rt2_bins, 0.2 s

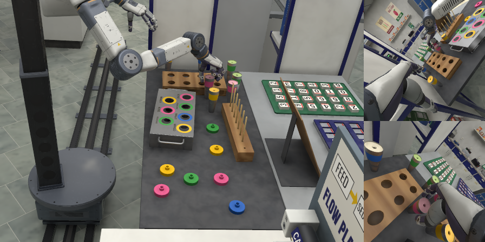R 610 -255 101, 0 0 -100, 100 9 0, 55, tips 15 12 124, 24 82 125, 6 82 125, -10 40 66, -22 39 60. L 370 25 229, 28 -1 -96, -78 58 -23, 96, tips 15 12 123, 21 -106 124, 4 -106 125, -13 -107 122, -28 -104 102. Base. Camera -42 -1690 953, 29 77 -57, 95 -30 7

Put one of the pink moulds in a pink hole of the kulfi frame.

0 128 128 128 128 128 128 168 128 136 128 128 120 128 128 120 128 128 128 128 128 128 128 128 128 128 128 128 128 0 128 128 128 128 128 128 128 128 128 128 128 128 128 128 128 128 128 128
